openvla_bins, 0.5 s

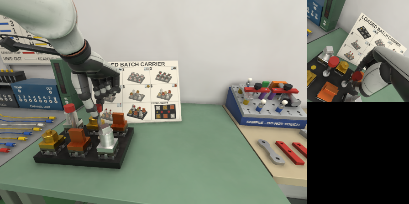R -183 23 470, 1 91 41, 10 -41 91, 13, tips 18 42 176, 24 90 178, 9 63 98, -14 59 88, -31 58 79. Base. Camera 1180, -1 -92 -40

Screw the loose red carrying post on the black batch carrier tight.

128 128 128 128 128 128 35 120 118 130 134 138 130 128 128 128 128 128 128 128 128 128 128 128 128
